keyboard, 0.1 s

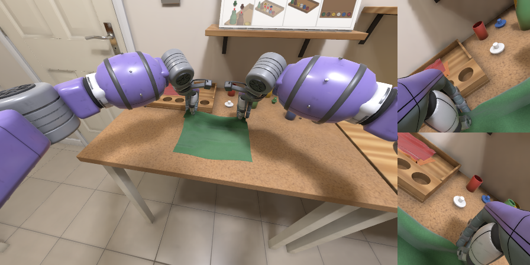R 160 314 441, 0 100 0, 17 0 98, 0, tips 15 45 121, 21 56 125, 4 57 123, -12 54 121. L -22 314 473, 0 100 -1, -18 -1 -98, 0, tips 15 -42 122, 20 -57 125, 4 -57 124, -12 -53 122. Base. Head 8 42. Camera 361, 0 67 74, 100 0 0

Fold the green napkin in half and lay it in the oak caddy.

R> d1 f5 w6 L> d1 f6 w6
